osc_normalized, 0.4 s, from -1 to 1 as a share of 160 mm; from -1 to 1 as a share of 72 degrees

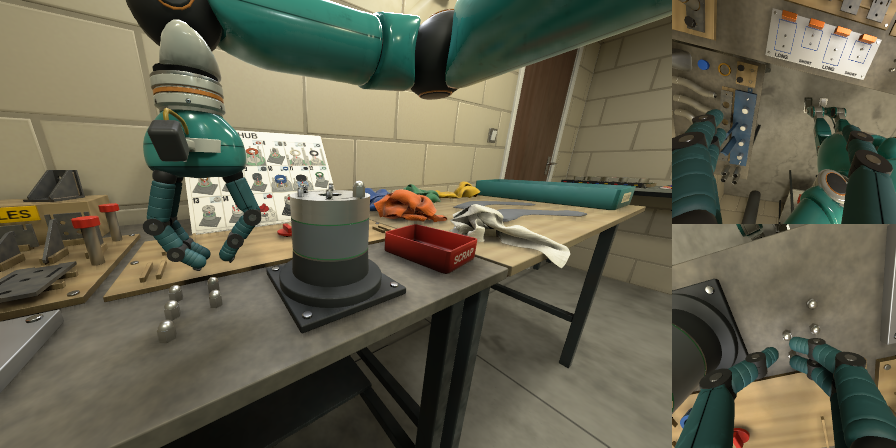R 455 -107 919, 0 0 -100, 36 93 0, 11, tips 0 -15 144, 12 14 145, -12 13 145. L 339 403 1263, 0 0 -100, 0 -100 0, 126, tips 0 75 145, 12 -74 147, -12 -74 147. Base. Head -40 15. Camera 175 -60 1019, 74 -62 -26, -64 -77 0

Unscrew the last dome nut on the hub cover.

[-0.049, -0.131, 0.375, 0.000, -0.003, -0.540, 0.73, 0.000, -0.013, 0.009, 0.000, 0.015, 0.009, 0.000, 0.015, 0.008, 0.000, 0.000, 0.000, 0.000, 0.000, 0.000, -1.00, 0.000, 0.000, 0.000, 0.000, 0.000, 0.000, 0.000, 0.000, 0.000, 0.000, 0.000, 0.000, 0.000, 0.000]
